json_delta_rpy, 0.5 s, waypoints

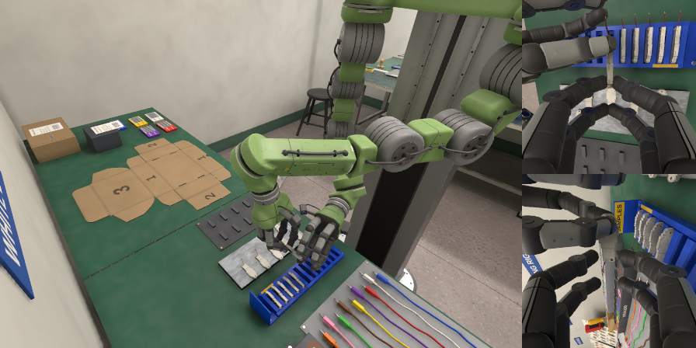R 530 48 96, 95 24 -20, -21 0 -98, 21, tips 19 -19 146, 18 18 147, -18 18 147, -18 -18 146. L 542 -25 97, -21 19 -96, 98 -2 -21, 1, tips 19 9 146, 18 -8 146, -18 -6 145, -18 5 146. Base. Camera 897 277 636, -55 -60 -59, -75 66 2

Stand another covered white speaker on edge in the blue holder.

{"right": {"position": {"x": -72.8, "y": -61.9, "z": 5.4}, "rotation": {"roll": -0.1, "pitch": 0.0, "yaw": 0.0}, "thumb": {"thumb_x": 0.0, "thumb_y": -0.2, "thumb_z": 0.0}, "index": {"index_x": 0.0, "index_y": -0.1, "index_z": -0.1}, "middle": {"middle_x": 0.0, "middle_y": 0.4, "middle_z": 0.1}, "ring": {"ring_x": 0.0, "ring_y": -0.4, "ring_z": 0.1}}, "left": {"position": {"x": -0.2, "y": -0.1, "z": 0.1}, "rotation": {"roll": 0.1, "pitch": 0.0, "yaw": 0.3}, "grip": 0.00, "thumb": {"thumb_x": 0.0, "thumb_y": -10.1, "thumb_z": -4.3}, "index": {"index_x": 0.0, "index_y": 15.0, "index_z": -7.1}, "middle": {"middle_x": 0.0, "middle_y": 13.7, "middle_z": -6.7}, "ring": {"ring_x": 0.0, "ring_y": -13.7, "ring_z": -6.5}}, "base": {"forward": -0.2, "left": -0.2, "turn_left": 0.0}}
